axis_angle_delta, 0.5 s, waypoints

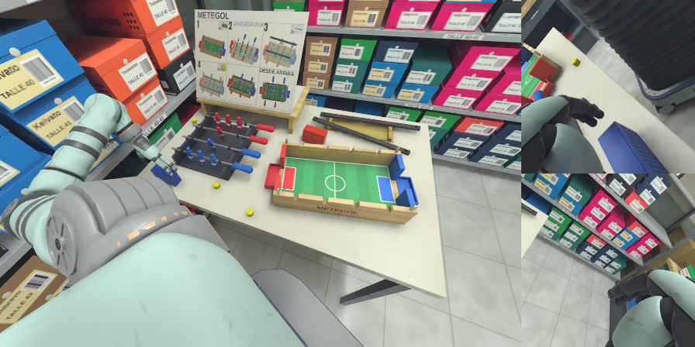R 502 -214 327, 0 0 -100, 100 0 0, 81, tips 13 -10 103, 18 89 104, 3 90 105. L 98 610 78, -6 13 -99, -38 91 15, 81, tips 13 19 99, 18 -97 100, 3 -97 101. Base. Head 48 49. Camera 101 59 552, 36 49 -80, 74 -67 -8

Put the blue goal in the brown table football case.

right position: 0.0 0.0 0.0; rotation: 0.66 -0.72 0.22 0.1
left position: 0.2 -0.1 -1.0; thumb: 0.0 -0.1 0.0; index: 0.1 0.0 0.0; middle: 0.0 0.1 0.0
base: 0.0 0.0 0.0
